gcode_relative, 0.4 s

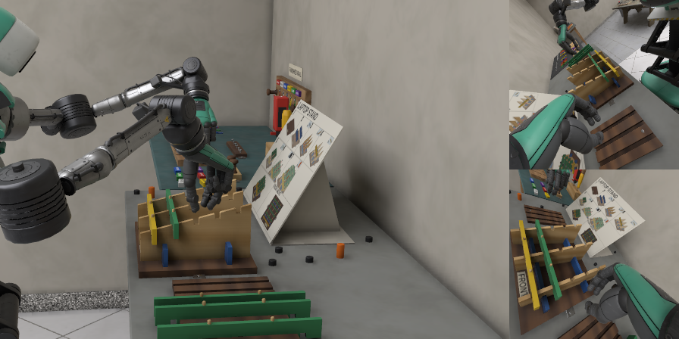R 513 -191 144, -4 7 -100, 84 55 0, 17, tips 14 31 124, 24 63 125, 7 63 125, -10 41 66, -22 39 59. L 586 255 140, 0 0 -100, 9 100 0, 18, tips 15 -31 124, 23 -64 126, 6 -63 125, -10 -40 66, -22 -39 59. Base. Camera 226 -1507 531, 28 93 -23, 96 -28 3

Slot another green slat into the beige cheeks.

T1 G91 G1 X21.8 Y-108.7 Z-24.7 A-1.8 B-1.3 C24.0 S17.1
T2 G91 G1 X0.0 Y0.0 Z0.0 A0.0 B0.0 C0.0 S17.8
